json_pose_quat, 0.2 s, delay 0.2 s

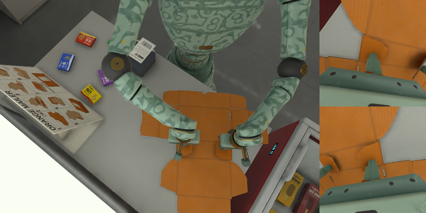R 539 -107 38, 9 11 -99, -10 -99 -11, 0. L 559 63 21, 7 -13 -99, -9 -99 12, 0. Base. Camera 687 -222 970, -31 2 -95, 3 100 1
{"right": {"position": [0.539, -0.107, 0.038], "rotation": [0.055, -0.996, 0.051, -0.040], "gripper": 0.000}, "left": {"position": [0.559, 0.063, 0.021], "rotation": [0.062, 0.996, -0.042, 0.037], "gripper": 0.000}, "base": [0.000, 0.000, 0.000]}

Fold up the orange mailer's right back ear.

{"right": {"position": [0.540, -0.100, 0.013], "rotation": [0.049, -0.997, 0.051, -0.039]}, "left": {"position": [0.559, 0.065, 0.021], "rotation": [0.059, 0.997, -0.042, 0.039]}}
